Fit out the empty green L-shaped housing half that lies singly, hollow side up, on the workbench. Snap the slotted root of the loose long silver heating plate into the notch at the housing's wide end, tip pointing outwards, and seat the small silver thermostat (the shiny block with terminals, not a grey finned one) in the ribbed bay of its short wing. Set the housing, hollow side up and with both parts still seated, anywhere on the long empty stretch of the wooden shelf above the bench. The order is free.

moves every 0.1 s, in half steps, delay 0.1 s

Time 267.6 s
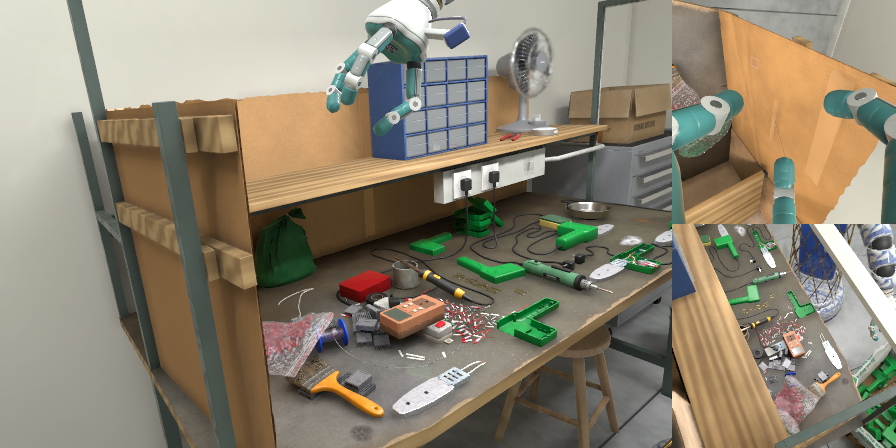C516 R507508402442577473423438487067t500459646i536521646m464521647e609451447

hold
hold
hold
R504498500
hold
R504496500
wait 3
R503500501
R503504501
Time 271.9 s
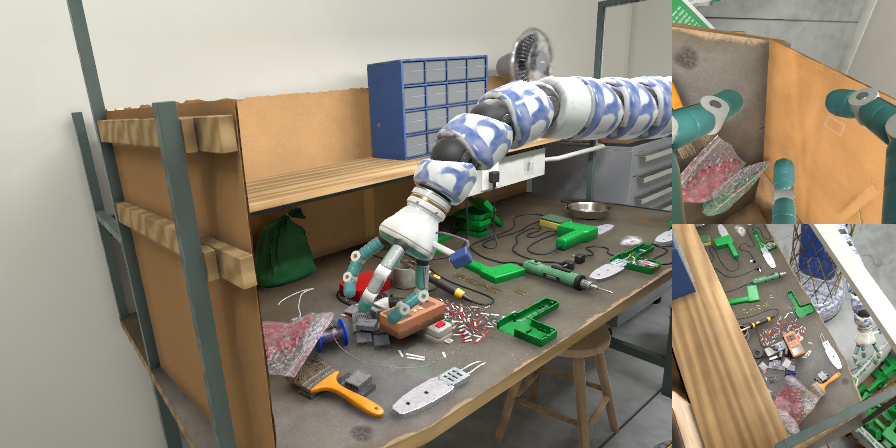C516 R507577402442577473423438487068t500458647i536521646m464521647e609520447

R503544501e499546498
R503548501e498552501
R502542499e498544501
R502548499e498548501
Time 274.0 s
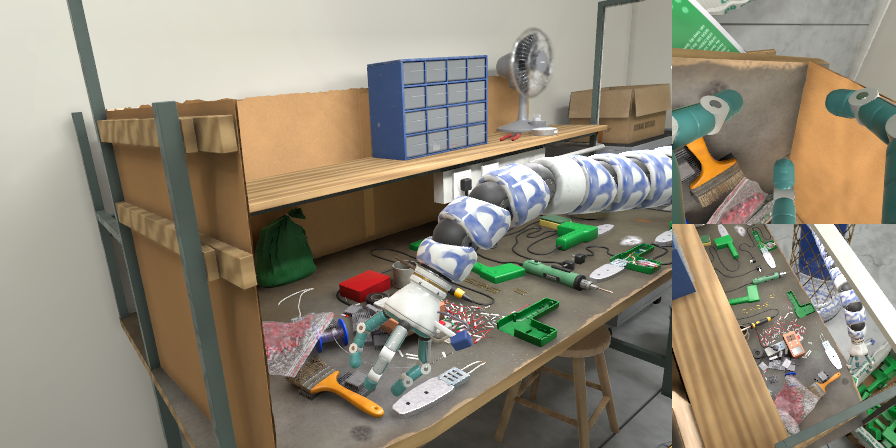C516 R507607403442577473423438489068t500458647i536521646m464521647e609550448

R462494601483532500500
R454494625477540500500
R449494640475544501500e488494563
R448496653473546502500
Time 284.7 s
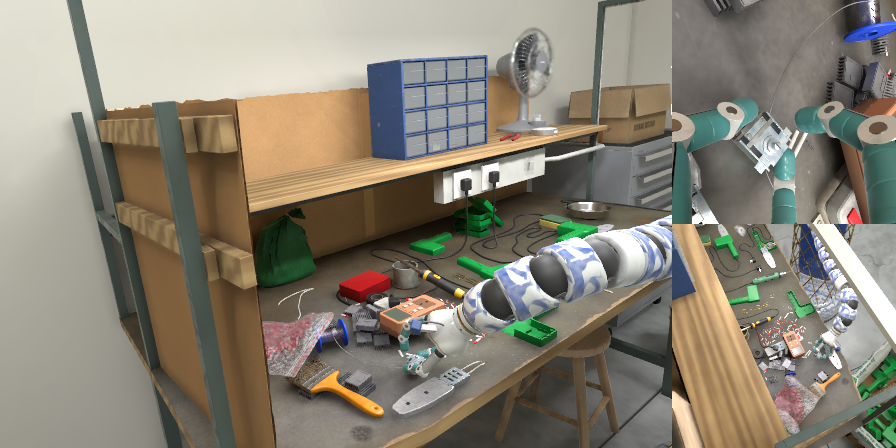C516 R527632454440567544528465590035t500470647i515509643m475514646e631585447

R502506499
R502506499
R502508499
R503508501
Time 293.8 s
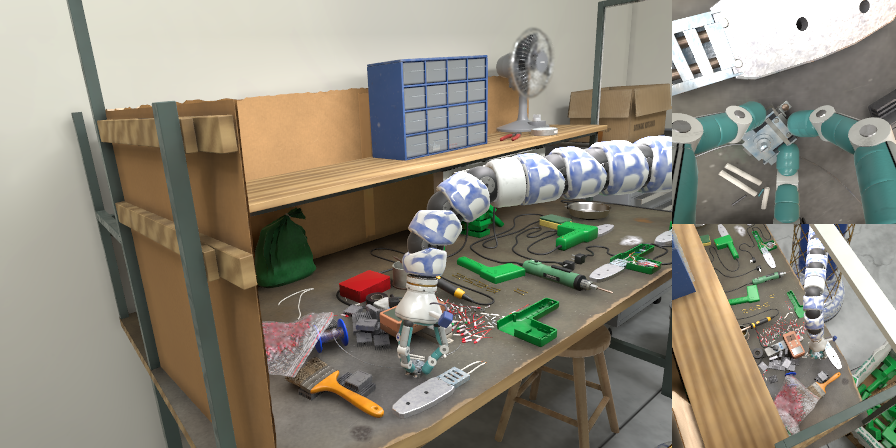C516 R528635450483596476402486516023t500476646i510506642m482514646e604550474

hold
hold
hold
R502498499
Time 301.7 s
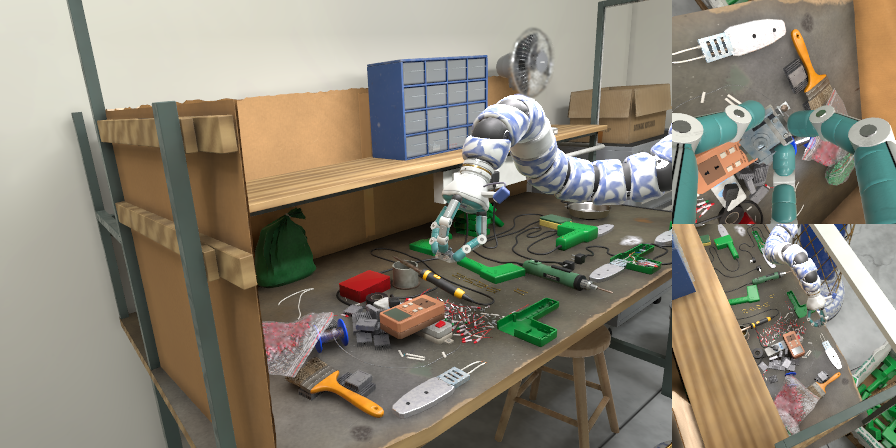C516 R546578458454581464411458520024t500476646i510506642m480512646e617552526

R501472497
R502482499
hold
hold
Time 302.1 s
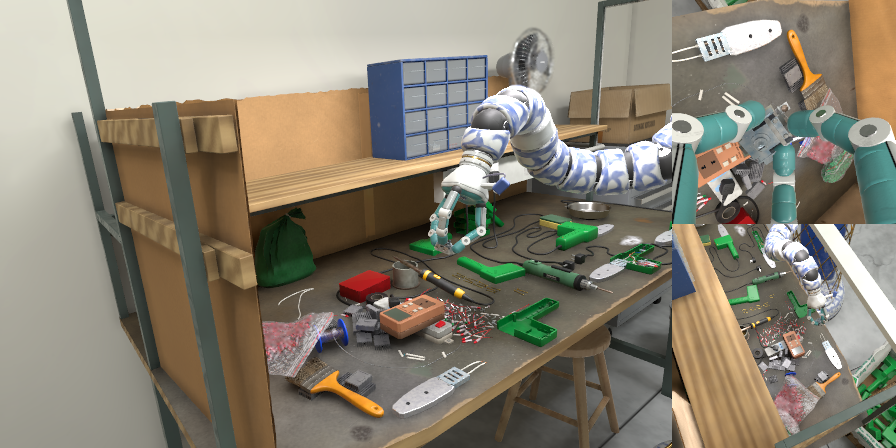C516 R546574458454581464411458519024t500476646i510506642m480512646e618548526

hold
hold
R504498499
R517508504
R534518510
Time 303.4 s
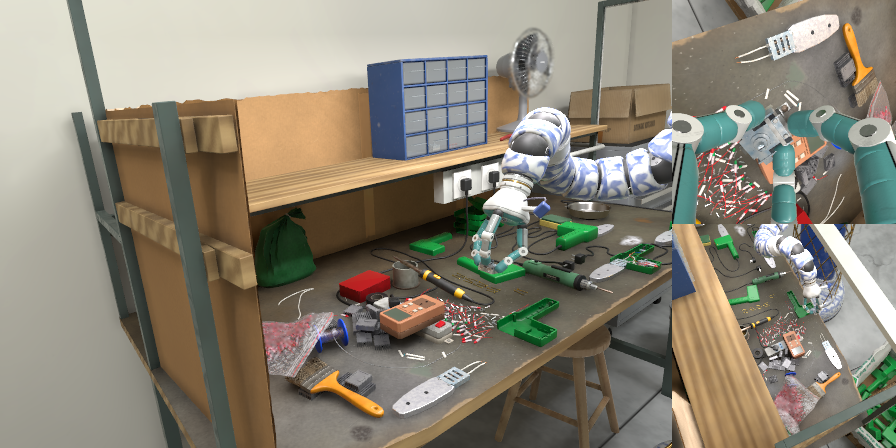C516 R571591466456584467411464526024t500476646i510506642m479512646e630559542

R596586531503526464500e526510524
R584582528507524467500e523516515
R566572521506518472500e517524504
R553564516508512476500e512528498
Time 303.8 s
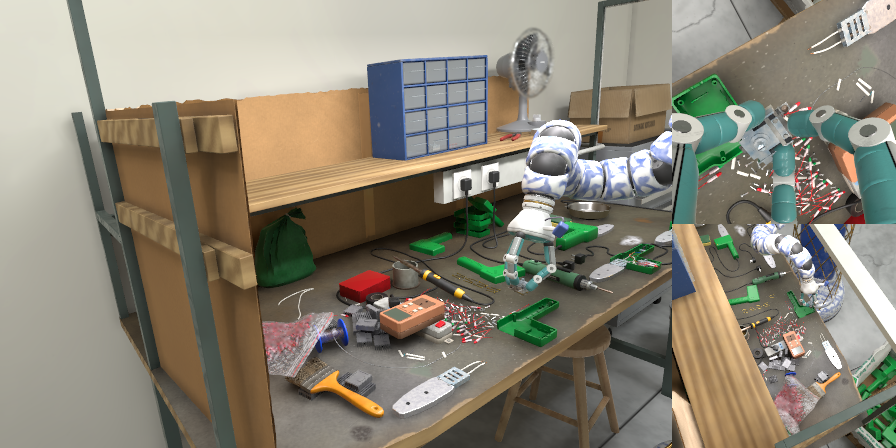C516 R588606472468591474410479539024t500476646i510506642m479512646e636563547

R539554511507506480500
R529542508505504485500
R517524504
hold
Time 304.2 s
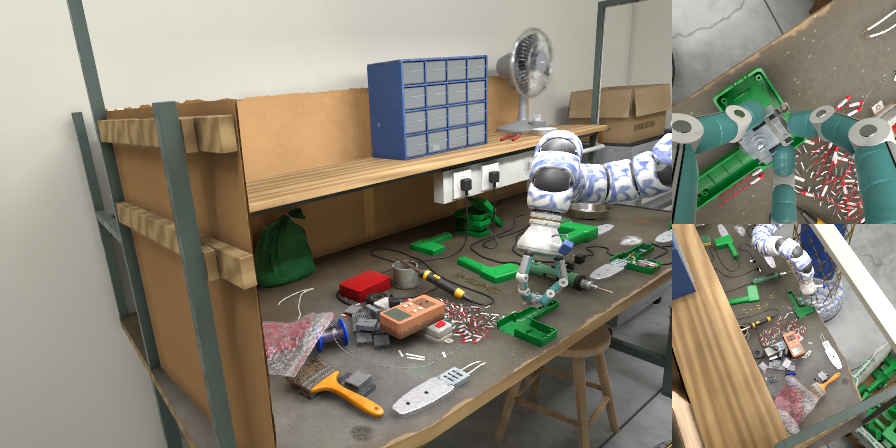C516 R595616475478595478410489543024t500476646i510506642m479512646e638567547

R504502499502500499500
hold
hold
hold
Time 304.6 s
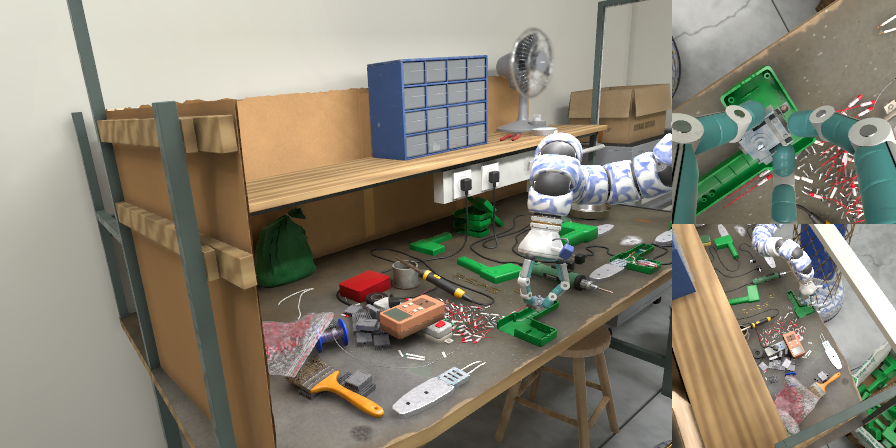C516 R596617475479596479410490543024t500476646i510506642m479512646e639568547

hold
hold
R500498496
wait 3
R502520499498498501500
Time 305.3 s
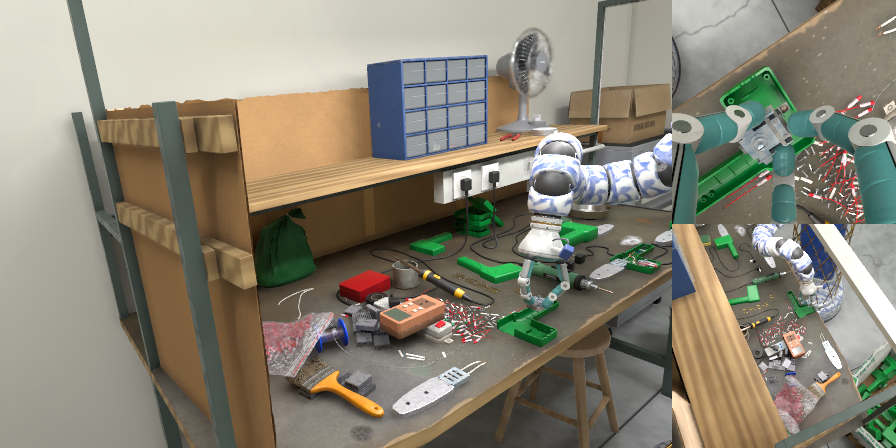C516 R596617475479596479410490543024t500476646i510506642m479512646e638568546

R501542502496498500500
R501560504494498500500
R502564506
R501558504496500501500e528546506
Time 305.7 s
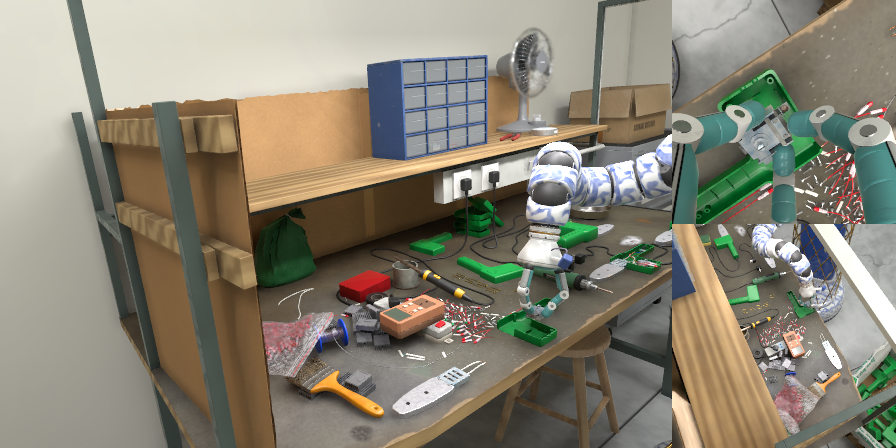C516 R596624475480595477410491543024t500476646i510506642m479512646e641571547

R503546501e523544500
R503528501e516532498
hold
hold
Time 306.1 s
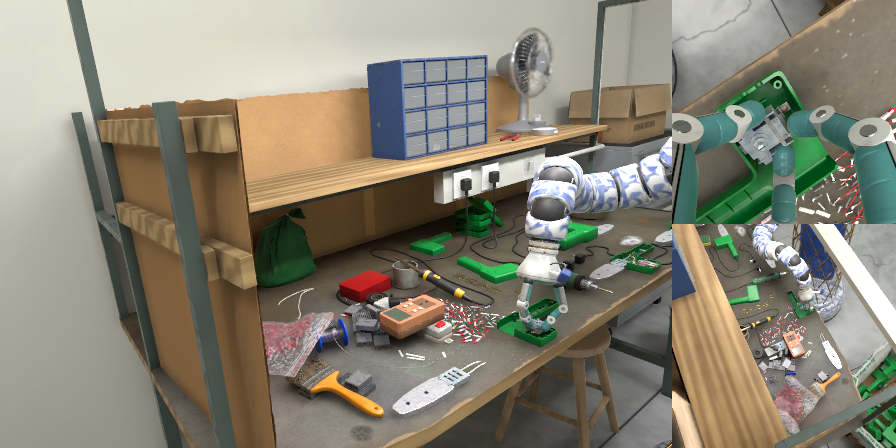C516 R596631476479595475410491543024t500476646i510506642m479512646e644578548

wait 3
R500500496499500498500
R500502496
R501504497501502497500
R501506497
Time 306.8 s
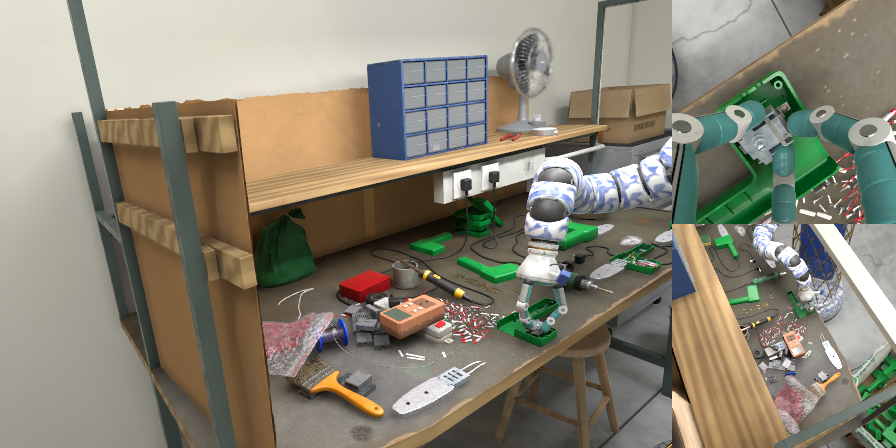C516 R596632476480595475410492543024t500476646i510506642m479512646e645579547

R501506497
R501506497500500500500
R501506497
R502506499
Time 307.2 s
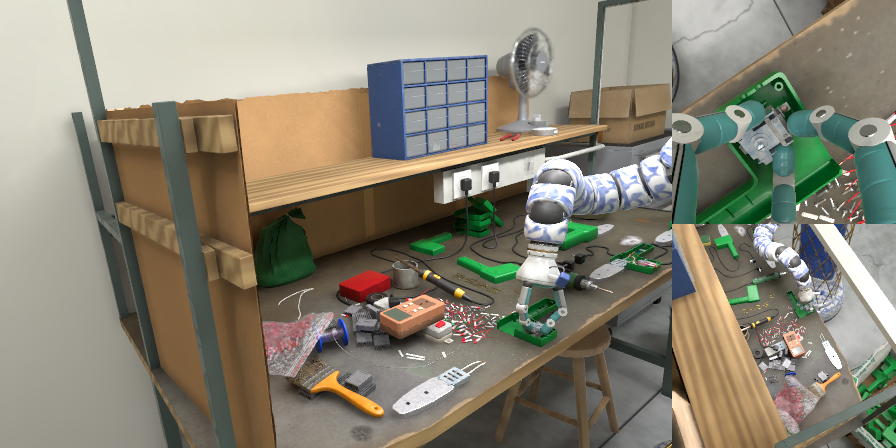C516 R596633476480595476410492543024t500476646i510506642m479512646e644579547

R502508499
R502508499m507490496
R501508497
R501498497
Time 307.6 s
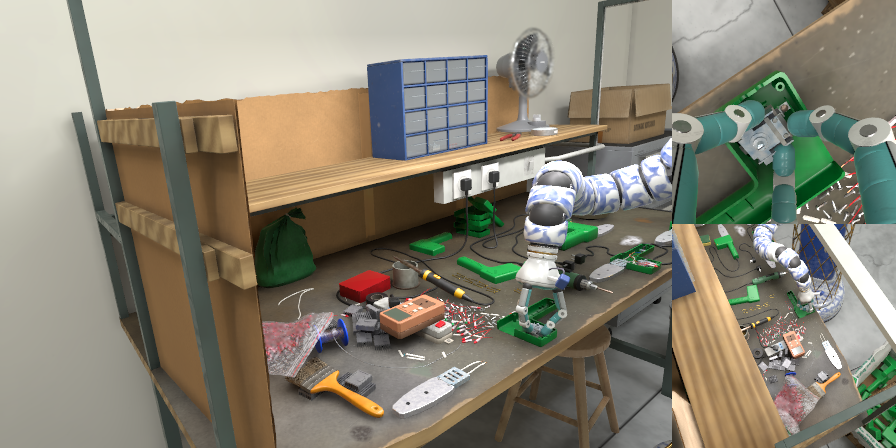C516 R596634476480595476410492543024t500475647i510506642m481511645e645580547

hold
hold
hold
hold
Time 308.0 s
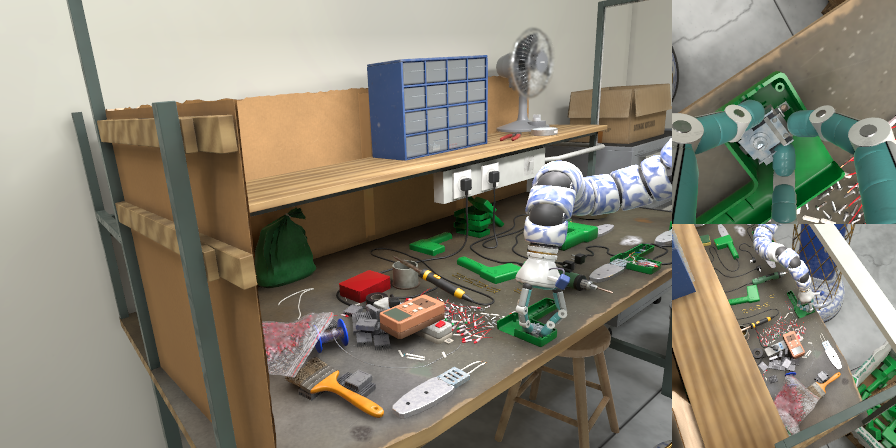C516 R596634476480595476410492543024t500475647i510506642m480512645e645580547

hold
R509498495500494500500
R513498490500488500500
R519500488500484500500
R521500488500484500500
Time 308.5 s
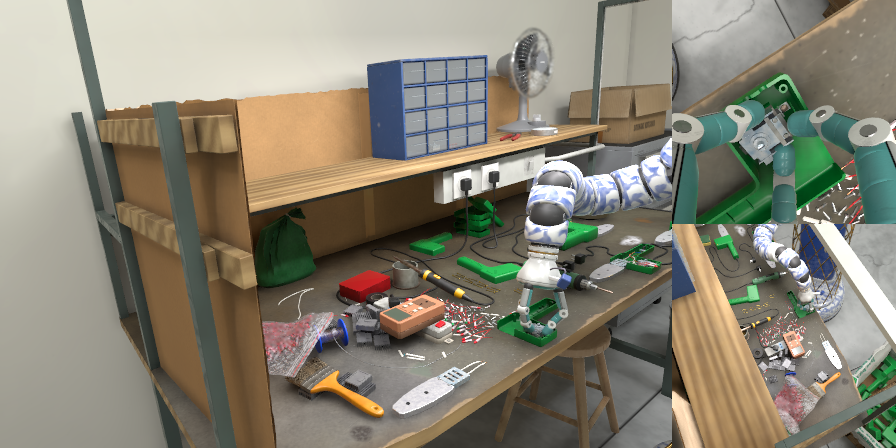C516 R597634475481595475409492541024t500475647i510506642m480512646e645580547

R523500487500484500500
R522500485500484500500
R522500485500482500500t501510496m506490497
R522500485500482500500
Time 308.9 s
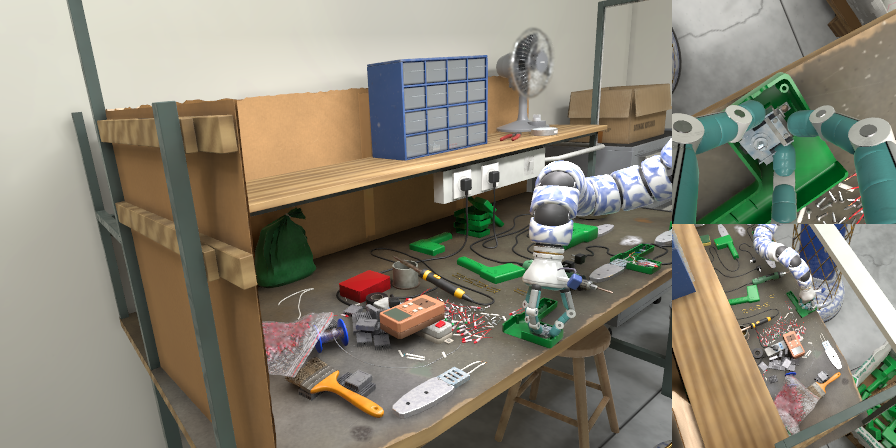C516 R600634473483595473406492532024t500476647i510506642m480512646e646581547

R523500487500482500500
R521500488500484500500t500507497m505493497
Rt500502499m502497499
Rt500499500i501501500m499500500
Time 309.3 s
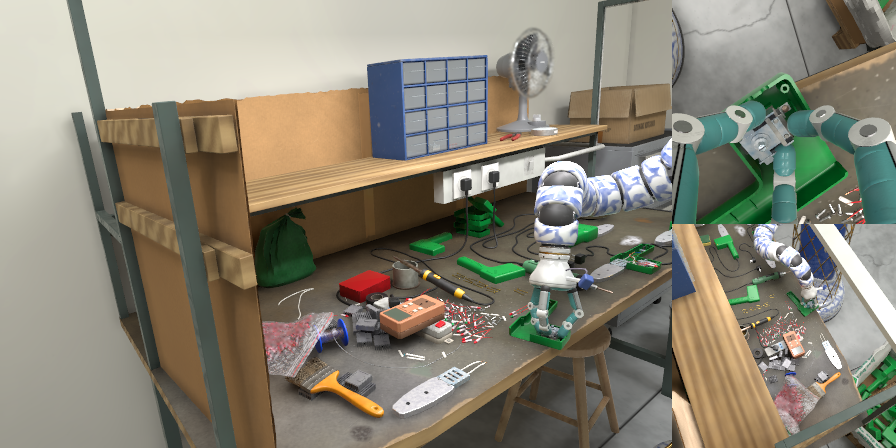C516 R604634471486595472403492523024t500476646i510506642m480512646e646581546

R503500497t500496500i503502500m497501500
Rt500496500i504502500m496501500
R501496497t500496500
R501490497m496502501
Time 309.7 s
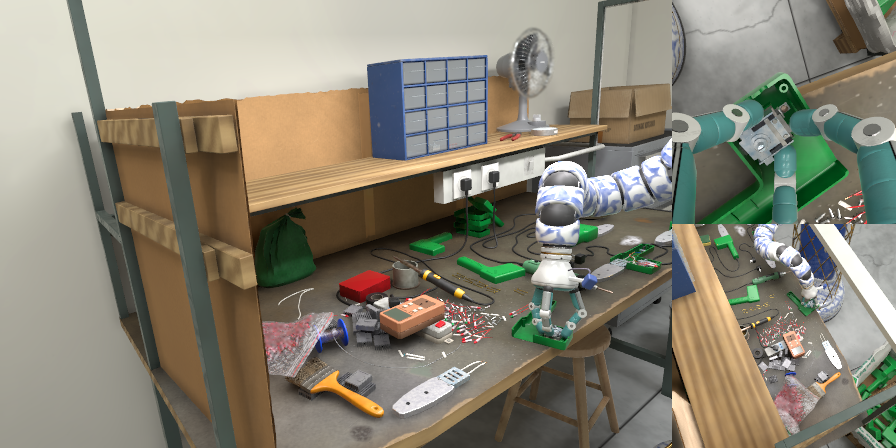C516 R604634471486595472402492520028t500474646i512507642m479513646e646581546

R501480497t500497501m496502501e491480504
R501470497t500493501i509505502m493504501e486468508
R501452497t500486500i519511503m488507500e481462505
R501438497t500496499i512507503m496502500e477462502
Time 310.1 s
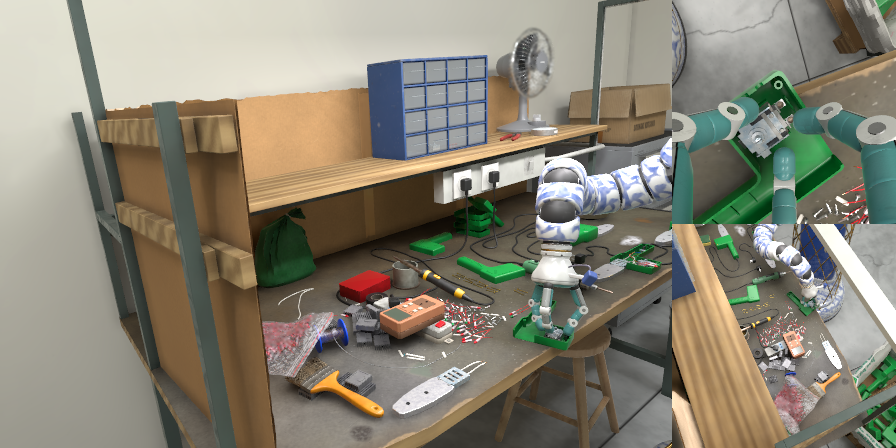C516 R604632471486595471402492521034t500471647i514508642m475515646e645579547

R499434498t500489500i518510503m490506500e474452506
R501440497t500488500i516509502m489506500e476446509
R503460497e484458508
Rt500494500e491476504
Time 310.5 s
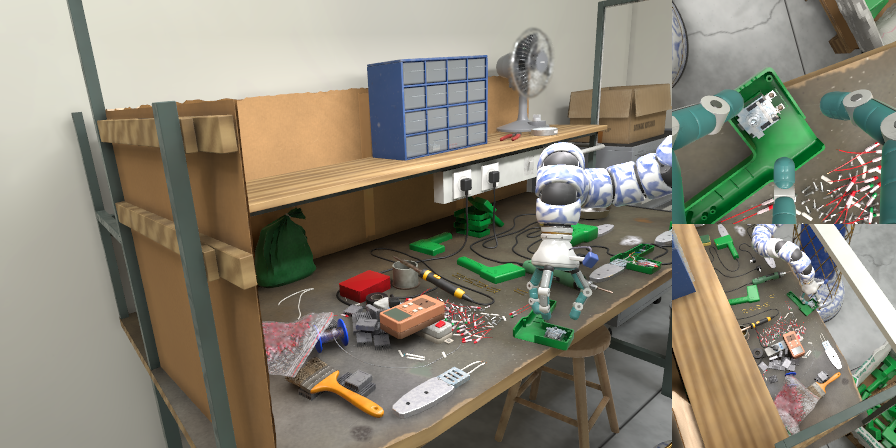C516 R604621471486595471402492521070t500456647i536521647m463522647e641571548

hold
hold
hold
R485498489501502502500t500501500i499499500m501499500
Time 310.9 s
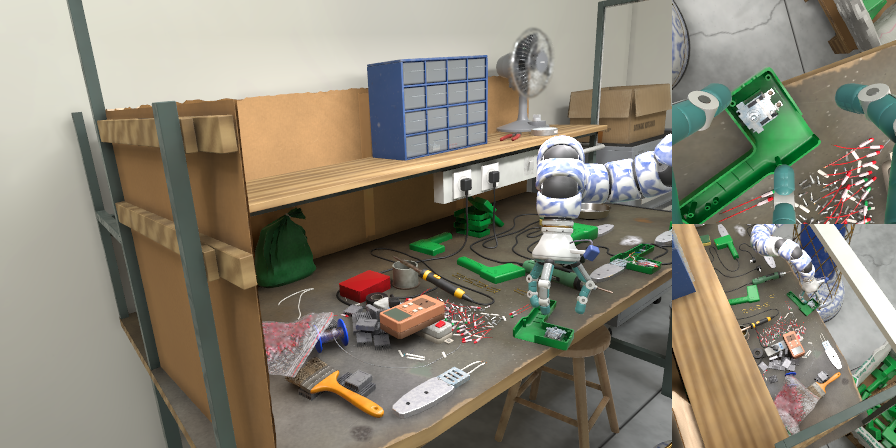C516 R604619471486595471402492521084t500450647i543525647m457525647e640568549

R467496481501506504500i499500500
R440494467502512506500t500504500i495497500m505497500e475504452
R419492458501516508500t500504500i497498500m503498500e468512433
R400494447501520508500i496498499m504498499
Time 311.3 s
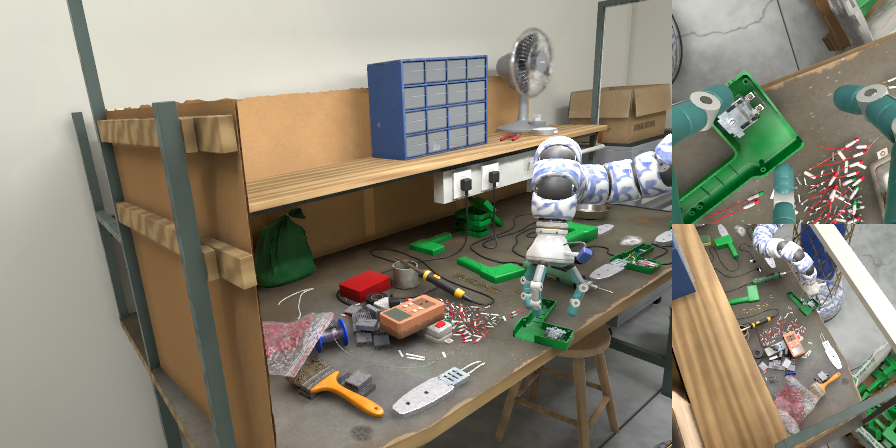C516 R600619468485595472403491523081t500451647i541524647m458524647e638568545

R386496439502522510500t500504500i498499500m502499500
R376500434502520510500t500503499i496498499m504498499
R371500434502518512500t500504499i498499500m502499500
R372502436502516512500t500504500i495497500m504497500
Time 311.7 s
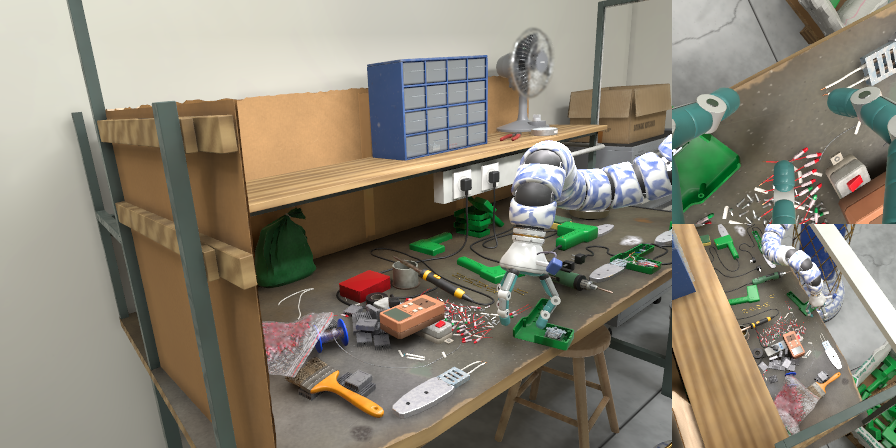C516 R578618458478594475407487535070t500457646i537521646m463521646e631569530

R377504436502514510500t500502501i499499501m501499501
R388508443501510508500t500503500i496498500m504498500
R396510448501508508500t500501500i499500500m501500500
R410510456i501500500
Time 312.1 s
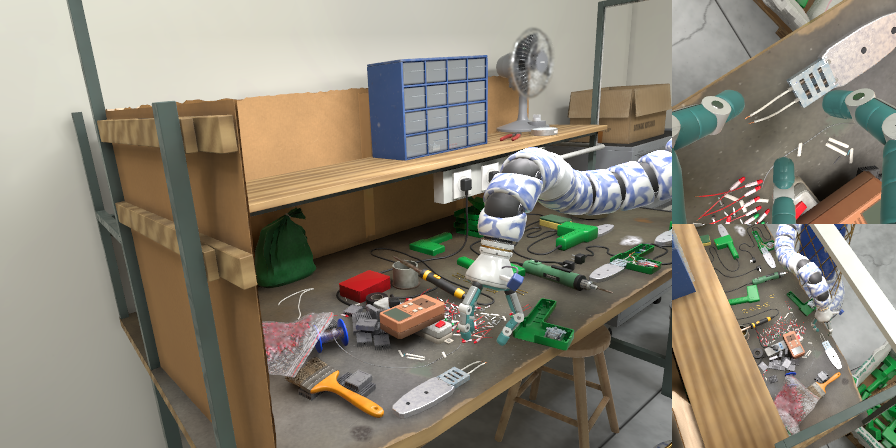C516 R557619448473593477410484541063t500460647i534520647m466520646e624567511

R425510462m499501500
R443508470i501501500
R460510479
R475504486501502504500
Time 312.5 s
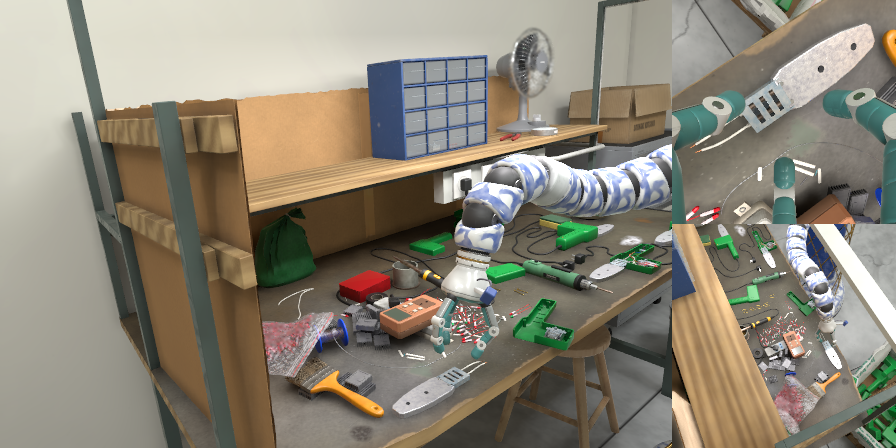C516 R545621442472593477411483542064t500460647i535520647m466520646e620565495

hold
R497502499
hold
hold
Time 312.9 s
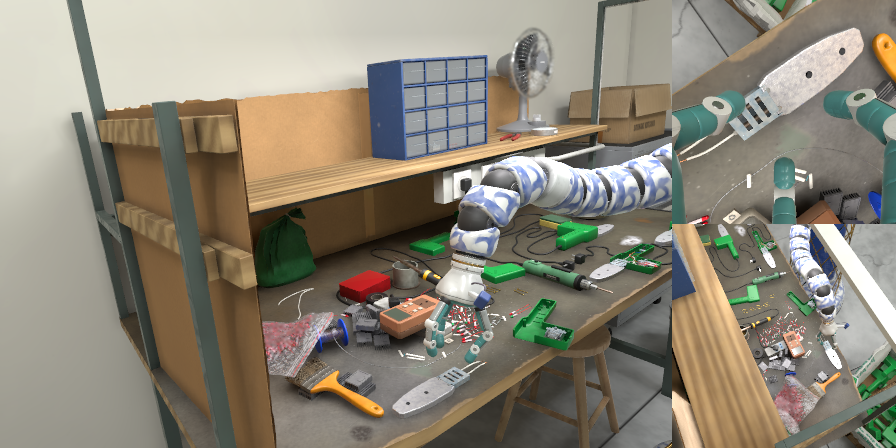C516 R542621440470593478411482543064t500460647i535520647m465520646e619564491

hold
hold
hold
R501498504
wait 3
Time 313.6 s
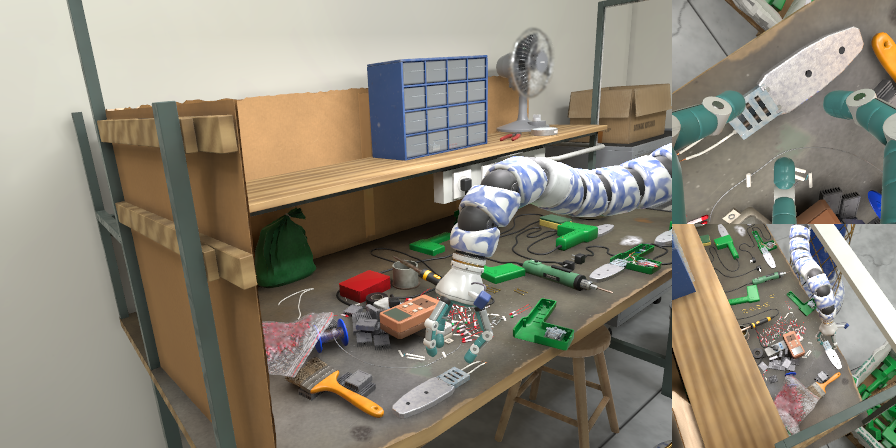C516 R542621441470593478411482543064t500460647i535520647m465520646e619564491

R503520497t500501500i499499500m500499500
R502540495
R504558494t500504499i495497499m505497499
R504562494499502503500t500501500i500499500m501500500
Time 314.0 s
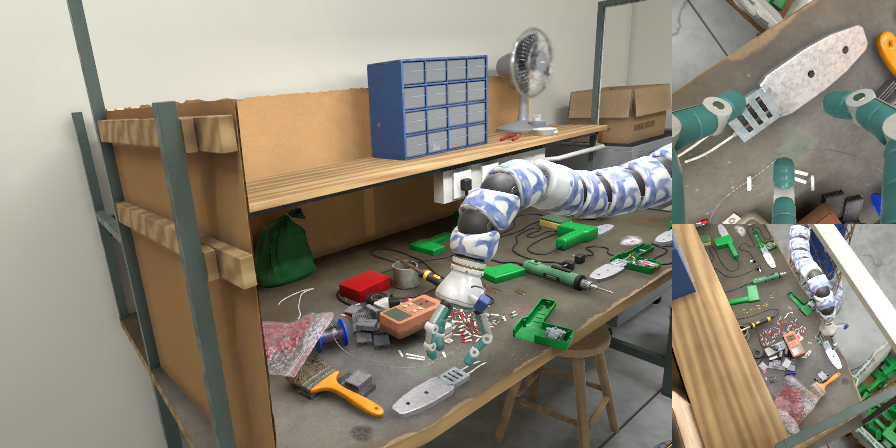C516 R542624441470593478411482543063t500461647i534520647m465520646e620566491

R503556497t500499500i501500500
R501544497t500499501i500500501m499500501
R503526501t500504499i495497499m504497499
Rt500504500i496498500m503498500
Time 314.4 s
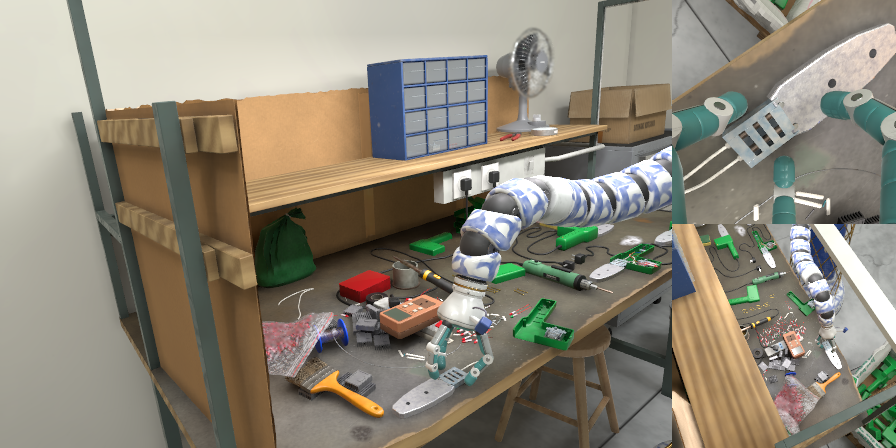C516 R543634440469593478412481543061t500461647i533519647m467519646e621571489

R505504502t500501500i499500500m501500500
Rt500503500i496498499m504498500
R504500500t500504500i497498500m503498500
R504500500i496498500m503498500
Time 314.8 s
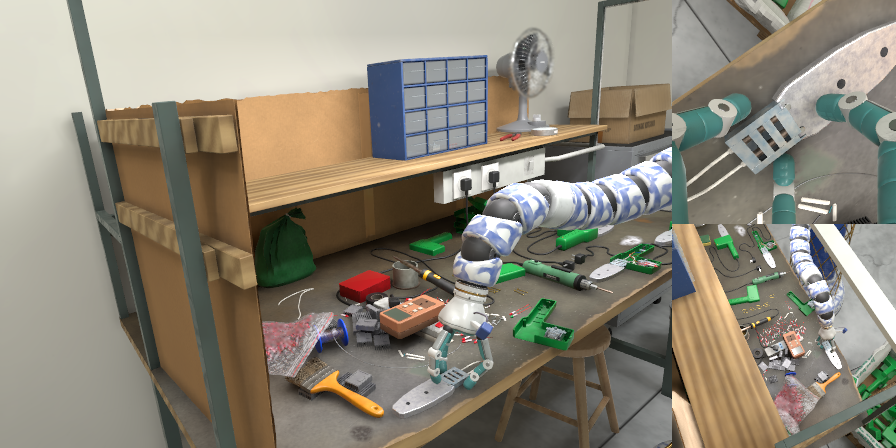C516 R543635440469593478412481544054t500465646i530517646m470518646e622572490

R505500502t500504501i497498501m503498501
Rt500501500i499500500m501500500
Rt500503499i496498499m504497499
Rt500506497i492495496m509494496
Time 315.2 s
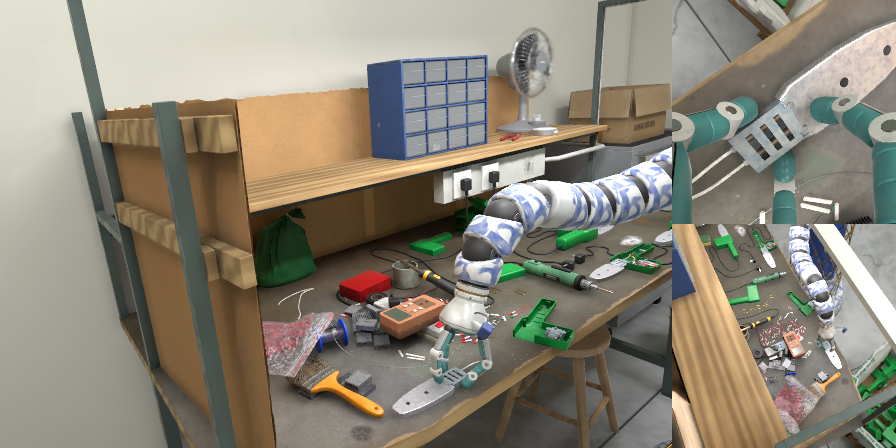C516 R544636440469593478412481544045t500470647i526515647m473517647e622573491

Rt500506498i491495497
Rt500508497i491495496m511493496
hold
Rt500510497i494497498m511491496
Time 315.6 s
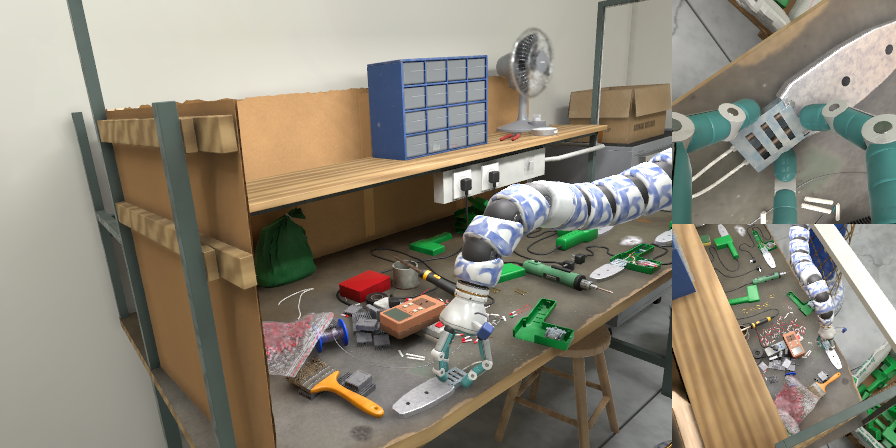C516 R544636441469593478412481544035t500472645i517510643m476516645e622573491

hold
hold
R505496502i499499500m511489495
R514496508
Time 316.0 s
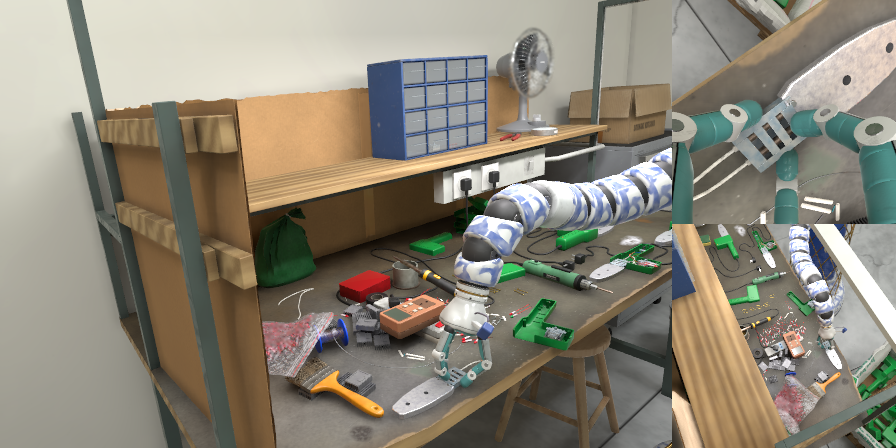C516 R544636440469593478412481544030t500474645i512507641m477517646e622573491

R524496517
R535498523
R546498531
R556500538m509488495
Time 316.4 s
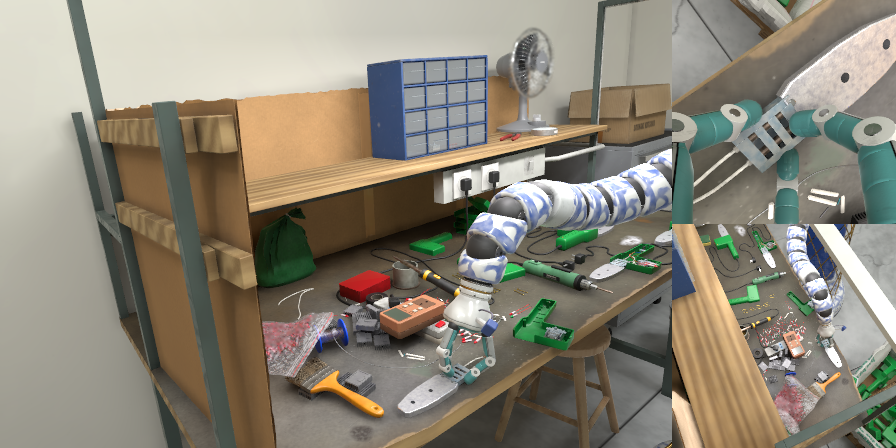C516 R546635442469592478412481544029t500473645i511507641m478517645e623574495

R561496541
R566500543
R565500541m508487495e527506580
R562500538e523500570
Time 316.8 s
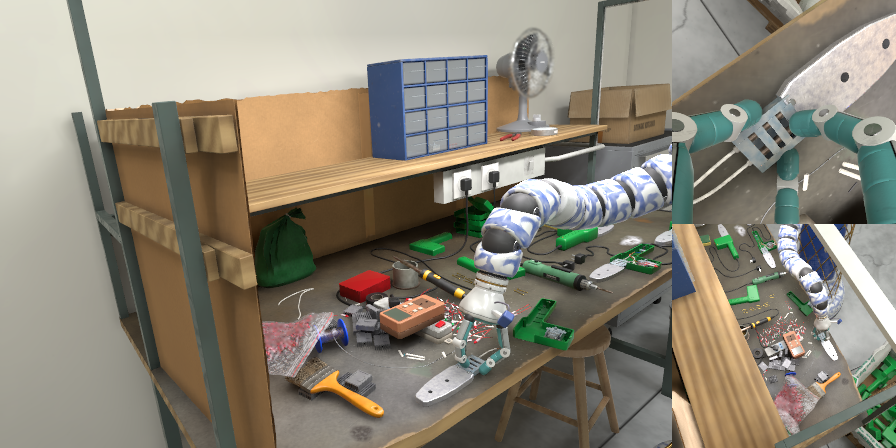C516 R556635449468592478412480544029t500473645i511507641m478517645e628578508

R555502537
R548500529
R539500523
R529502521
